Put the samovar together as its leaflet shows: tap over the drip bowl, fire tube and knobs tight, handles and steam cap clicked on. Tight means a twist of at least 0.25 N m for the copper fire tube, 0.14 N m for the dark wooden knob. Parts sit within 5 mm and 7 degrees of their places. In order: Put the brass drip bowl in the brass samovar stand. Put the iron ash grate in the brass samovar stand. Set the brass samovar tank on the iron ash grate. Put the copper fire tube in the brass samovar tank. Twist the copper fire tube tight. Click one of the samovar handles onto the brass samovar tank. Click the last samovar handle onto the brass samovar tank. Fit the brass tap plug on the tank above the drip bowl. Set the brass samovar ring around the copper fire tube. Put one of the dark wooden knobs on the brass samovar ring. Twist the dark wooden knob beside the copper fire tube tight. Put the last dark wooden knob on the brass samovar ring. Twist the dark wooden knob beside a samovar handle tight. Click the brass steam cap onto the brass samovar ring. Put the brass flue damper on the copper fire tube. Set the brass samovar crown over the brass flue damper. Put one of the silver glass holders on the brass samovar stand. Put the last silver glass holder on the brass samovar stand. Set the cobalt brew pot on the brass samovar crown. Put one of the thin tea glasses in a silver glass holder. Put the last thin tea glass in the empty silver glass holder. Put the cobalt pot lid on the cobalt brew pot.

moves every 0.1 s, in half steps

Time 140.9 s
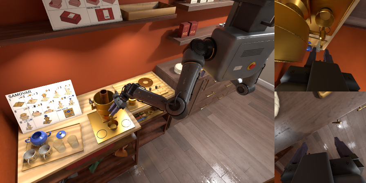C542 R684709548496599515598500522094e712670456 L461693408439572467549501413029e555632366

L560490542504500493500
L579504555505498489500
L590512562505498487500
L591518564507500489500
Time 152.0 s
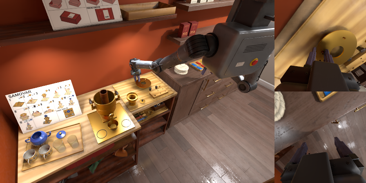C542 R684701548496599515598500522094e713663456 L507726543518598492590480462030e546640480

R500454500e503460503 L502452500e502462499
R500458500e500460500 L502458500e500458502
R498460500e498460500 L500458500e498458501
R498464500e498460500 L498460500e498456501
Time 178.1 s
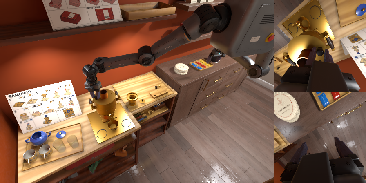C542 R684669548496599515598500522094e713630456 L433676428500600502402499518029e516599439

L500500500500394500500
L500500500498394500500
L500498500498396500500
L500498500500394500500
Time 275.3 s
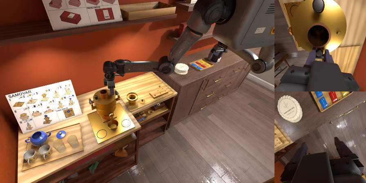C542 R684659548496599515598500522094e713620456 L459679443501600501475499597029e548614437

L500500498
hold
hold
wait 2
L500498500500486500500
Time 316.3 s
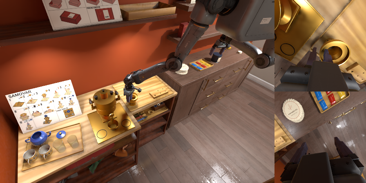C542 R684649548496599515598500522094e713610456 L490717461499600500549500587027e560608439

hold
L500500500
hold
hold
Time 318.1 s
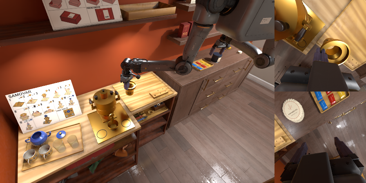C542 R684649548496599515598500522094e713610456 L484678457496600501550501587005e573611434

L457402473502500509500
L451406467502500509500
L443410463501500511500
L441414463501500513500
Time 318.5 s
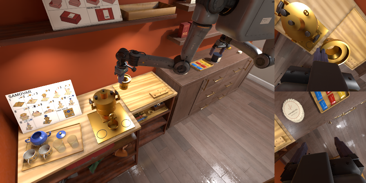C542 R684649548496599515598500522094e713610456 L474657450489599502550504587005e569610435

L440416460499500512500
L435420457498500510500
L431426454498502508500
L428438449
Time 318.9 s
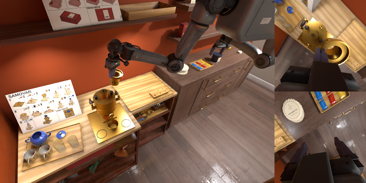C542 R684649548496599515598500522094e713610456 L460640441481598501550509586005e558608435

L425452446498500500500
L423476444497500495500
L429502447498500491500
L448522460500500485500
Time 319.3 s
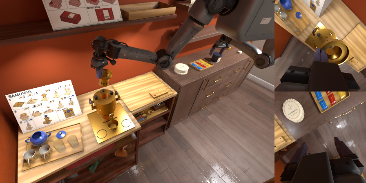C542 R684649548496599515598500522094e712610456 L443634429485599500551508586005e540600432

L471530476500500482500
L489532487500500482500
L497530495502500484500
L500516498
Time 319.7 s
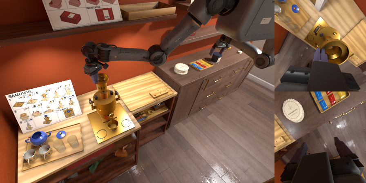C542 R684649548496599515598500522094e713610456 L439641425499600500551501586005e530593430

L500504500500500498500
hold
hold
hold
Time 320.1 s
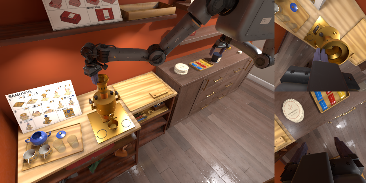C542 R684649548496599515598500522094e713610456 L439642425499600500551500586005e530593430

L502504500500500498500
L503508503502500499500
L501510502502500499500
L502510500
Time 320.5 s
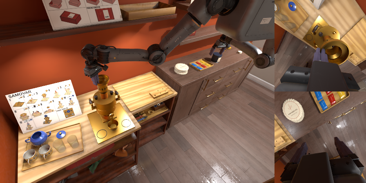C542 R684649548496599515598500522094e713610456 L440644425501600501551499586005e530593430

L500508500
L500510500
L500510500
L500510500
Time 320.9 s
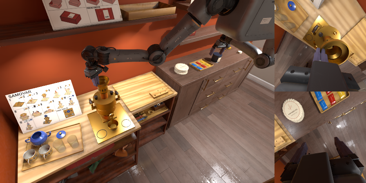C542 R684649548496599515598500522094e713610456 L440646425500600501551499586005e530593430

L500510500
L500510500
L500510500
L500510502
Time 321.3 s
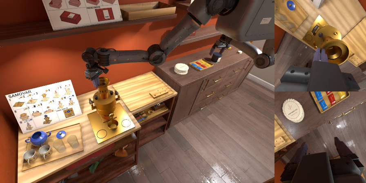C542 R684649548496599515598500522094e713610456 L440649425500600501551499586005e530593429

L500510502
L500510500
L498510500
L500510500
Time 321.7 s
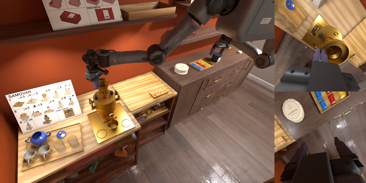C542 R684649548496599515598500522094e713610456 L440651425500600501551499586005e530593429

L500508500
L500510500
L500510500
L500510500
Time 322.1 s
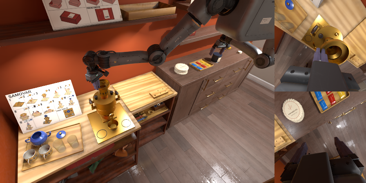C542 R684649548496599515598500522094e713610456 L440654425500600501551499586005e530593429

L500510500
L500510500
L498510500
L500510500
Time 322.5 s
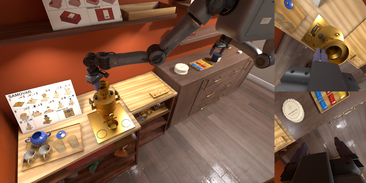C542 R684649548496599515598500522094e713610456 L440656425500600501551499586005e529592429

L500508500
L500510500
L500510500
L500510502
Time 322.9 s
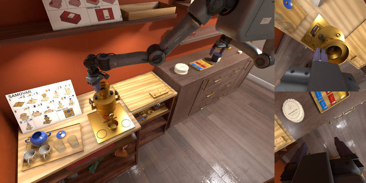C542 R684649548496599515598500522094e713610456 L440659425500600501551499586005e529592429

L500510502
L498508500
L498508500
L500508500
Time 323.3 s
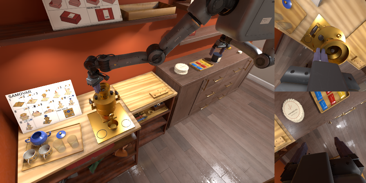C542 R684649548496599515598500522094e713610456 L440661425500600501551499586005e529592429

L500506500
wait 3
L502502500500500500540
L500502500500500500540
L500502500500500500540
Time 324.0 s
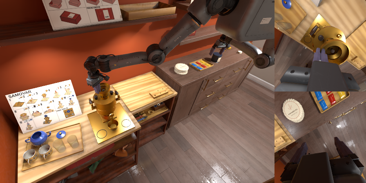C542 R684649548496599515598500522094e713610456 L440662425500600501551499586005e529592428

L502502500500500500540
L502502500500500500540
L500500500500500500540
L498498500500500500540
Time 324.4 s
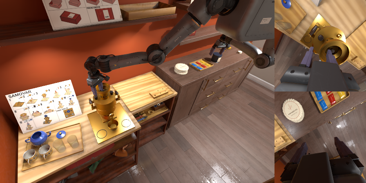C542 R684649548496599515598500522094e713610456 L440662425501600501551499586054e529592429

L498498500500500500535
L500500500
hold
hold
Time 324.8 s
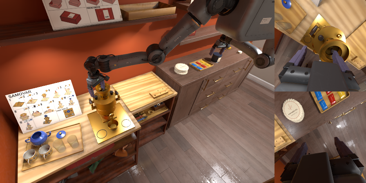C542 R684649548496599515598500522094e713610456 L440662425501600501551499586089e529592429

hold
L500492500
L500476500
L499466506
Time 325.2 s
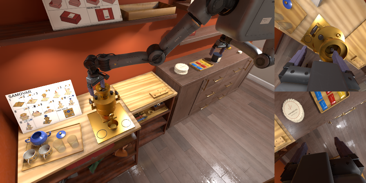C542 R684649548496599515598500522094e713610456 L440658425500600501551499586089e529592429

L499464514501502502500
L497470536503504505500
L499478564504506507500
L497486586506506510500
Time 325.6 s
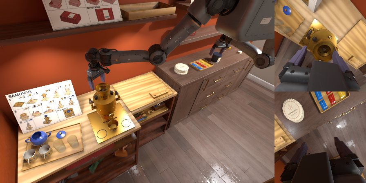C542 R684649548496599515598500522094e713610456 L439652436496600504554499584089e531594433

L495496594506506510500
L493508593506508510500
L494520589508508510500
L498536576508506510500
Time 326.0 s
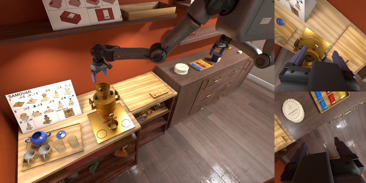C542 R684649548496599515598500522094e713610456 L438655456489599509559500581089e534595440

L498552557506506510500
L498558534504506507500
L498548516505504505500
L499532506503502505500
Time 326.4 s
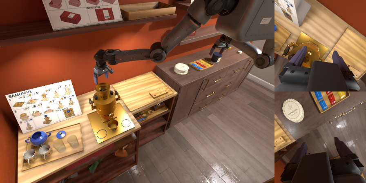C542 R684649548496599515598500522094e713610456 L438666463484598513562500579089e534595443

L500514502501502502500
hold
hold
L500500498
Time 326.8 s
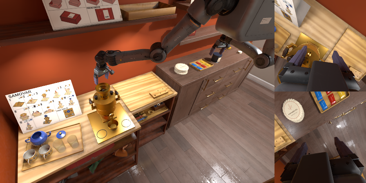C542 R684649548496599515598500522094e713610456 L438667463484598513562500578089e534596443

hold
hold
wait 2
B499503501
B498512504
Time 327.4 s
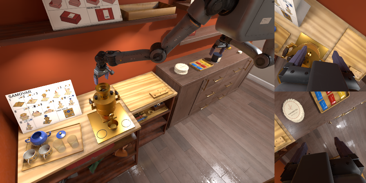C542 R683648548496599515598500522094e712610456 L437668462484598513562500578089e534596442

B495525508
L495496497 B492538512
B490548515
B488555517
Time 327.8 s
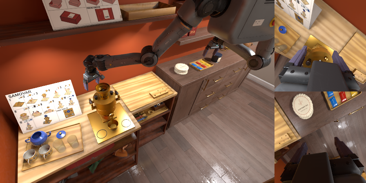C542 R662648540496599515597500526094e698610451 L420667445483598512559500581089e520596431

B487559519
B487559519
B488557518
B489552517
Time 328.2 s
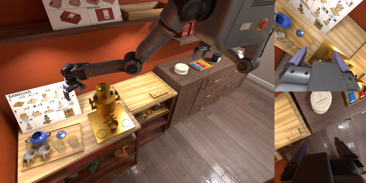C542 R633649528495599515595500531094e674610441 L397667419482598511554500584089e498596411

B491544514
B493534511
B495522507
B498510503
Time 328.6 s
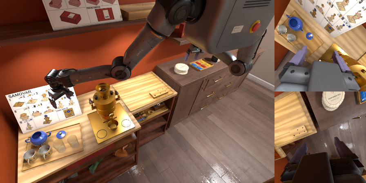C542 R618649521494599515594500534094e660610434 L385667405482598511552500586089e485596398

B499507502
B499516505
B498530510
B497543514
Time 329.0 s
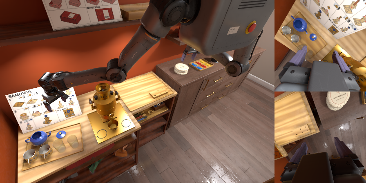C542 R608648517494599515593500536094e653610431 L378667396482598510550500587089e479596392

B496553516
B495559518
B494561519
B495560519
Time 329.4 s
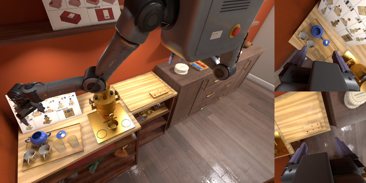C542 R579649505493599514591500541094e630610422 L356667371481598509545500589089e458596374

B495556517
B496549515
B497539512
B498527509
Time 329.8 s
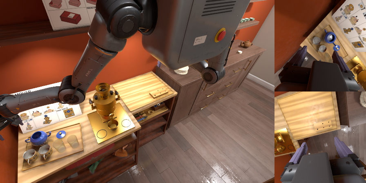C542 R557649494493599514589500545094e610610413 L340667351481598509541500591089e440596357

B499514505
hold
hold
hold
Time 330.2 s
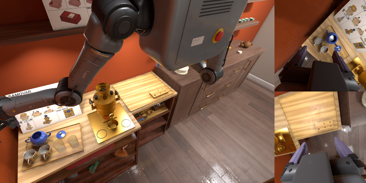C542 R556649494493599514589500546094e607610412 L339667349481598509541500591089e437596354

hold
hold
hold
hold
R500506500 L500506500
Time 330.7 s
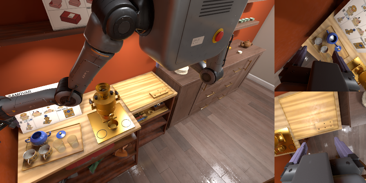C542 R555649494493599514589500546094e607610412 L339667349481598508541500591089e438596354

R500516500e500516500 L500516500e500516500
R500526500e501530502 L500526500e500532500
R500534500e501540502 L500536500e502540500
R500544500e499540498 L500544500e500540500
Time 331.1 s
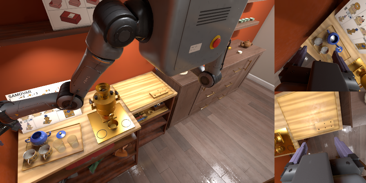C542 R555655494493599514589500546094e606616412 L339674349481598508541500591089e437601354

R500554500e495542495 L500552500e498538500
R500548500e497540497 L500546500e498538500
R500540500e500540500 L500540500e500540500
R500538500e502540500 L500540500e500540500
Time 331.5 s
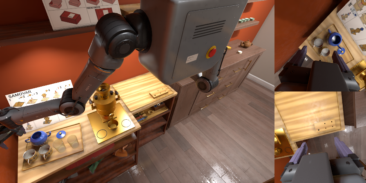C542 R555666493493599514589500546094e606625411 L339685349481598508541500591089e437610354

R500540500e500540500 L500542500e500540500
R500540500e500540500 L500540500e500540500
R500538500e500540500 L500538500e500540500
R500540500e500540500 L500540500e500540500
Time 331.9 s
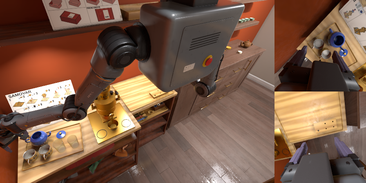C542 R555675493493599514589500546094e606633411 L339694349481598508541500591089e437619354

R500538500e502540500 L500538500e500540500
R500538500e500540500 L500538500e500540500
R500538500e500540500 L500540500e500540500
R500540500e500540500 L500540500e500540500
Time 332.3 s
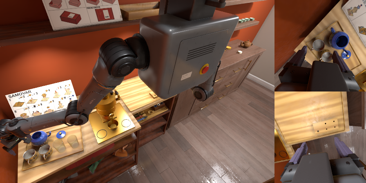C542 R555684493493599514589500546094e606642411 L339703349481598508541500591089e437628354

R500540500e500540500 L500540500e500540500
R500540500e500540500 L500540500e500540500
R500538500e501540502 L500538500e500540500
R500538500e501540502 L500538500e500540500
